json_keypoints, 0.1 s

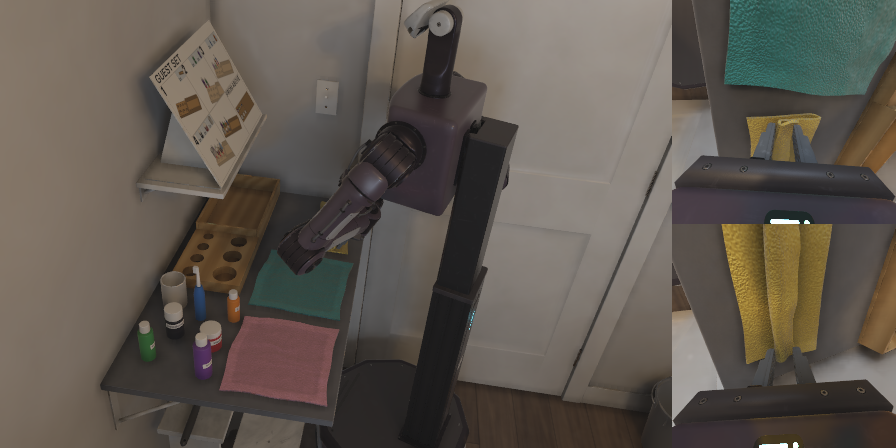R 355 -231 35, 45 -1 -89, 84 35 42, 24. L 284 -20 33, 45 -1 -89, 84 35 42, 24. Base. Camera -305 1380 1160, 32 -76 -57, -90 -43 7
{"right": {"points": [301.0, -229.0, 141.7, 336.7, -238.3, 25.4, 373.9, -223.0, 44.0]}, "left": {"points": [229.5, -18.7, 140.2, 302.2, -12.6, 42.4, 265.0, -27.9, 23.8]}, "base": [0.0, 0.0, 0.000]}

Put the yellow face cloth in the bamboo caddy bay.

{"right": {"points": [301.4, -229.2, 145.3, 335.7, -238.8, 28.4, 374.7, -222.8, 47.7]}, "left": {"points": [230.2, -18.8, 144.1, 303.2, -12.6, 46.2, 264.1, -28.7, 27.1]}}
